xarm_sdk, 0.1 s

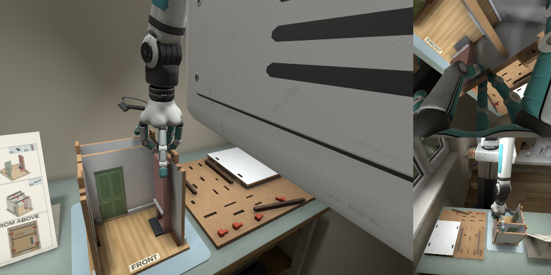R 558 121 223, 10 0 -99, 6 -100 1, 4, tips 0 -10 146, 111 -37 130, 6 8 146, -5 8 146, -112 -36 129. Base. Camera 58 258 469, 82 -45 -36, -46 -89 5
arm.set_servo_cartesian([557.5, 121.2, 223.4, 179.6, -5.9, 3.5])
arm.set_gripper_position(24)
arm.move_thumb(0.0, -10.5, 146.0)
arm.move_index(111.1, -36.5, 129.5)
arm.move_middle(6.4, 8.1, 146.2)
arm.move_ring(-5.2, 8.4, 146.5)
arm.move_little(-111.5, -36.3, 129.3)
base.move(0.0, 0.0, 0.0)

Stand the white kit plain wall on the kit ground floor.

arm.set_servo_cartesian([557.8, 121.4, 222.0, 179.6, -5.9, 3.5])
arm.set_gripper_position(58)
arm.move_thumb(0.0, 13.6, 128.7)
arm.move_index(110.6, -36.3, 129.7)
arm.move_middle(-6.0, -10.8, 131.1)
arm.move_ring(7.9, -10.7, 131.1)
arm.move_little(-111.9, -36.3, 129.2)
